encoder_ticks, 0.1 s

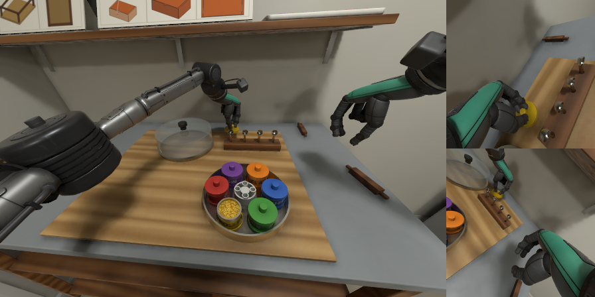R joints 108 66 -60 109 -97 82 -157, 574 -239 146, 1 0 -100, 94 34 1, 23, tips 15 27 124, 23 66 125, 6 66 125, -10 40 66, -22 39 60. L joints 114 11 -79 44 81 -63 4, 773 36 71, 0 -1 -100, -88 48 -1, 7, tips 15 -34 124, 24 -56 126, 6 -57 125, -9 -40 60, -21 -40 54. Torso joints 93. Base. Camera 250 10 329, 81 10 -58, 10 -99 -4
3272,2797,1360,3294,947,2975,262,23,15,27,124,23,66,125,6,66,125,-10,40,66,-22,39,60,3341,2178,1151,2553,2973,1328,2097,7,15,-34,124,24,-56,126,6,-57,125,-9,-40,60,-21,-40,54,93,0,0,2048

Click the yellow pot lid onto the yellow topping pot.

3271,2797,1360,3294,947,2975,262,23,15,28,125,24,65,125,6,66,126,-10,40,66,-21,39,60,3393,2223,1136,2650,2988,1280,2170,0,16,-49,120,22,-47,123,6,-51,123,-10,-40,58,-21,-40,52,93,0,0,2048
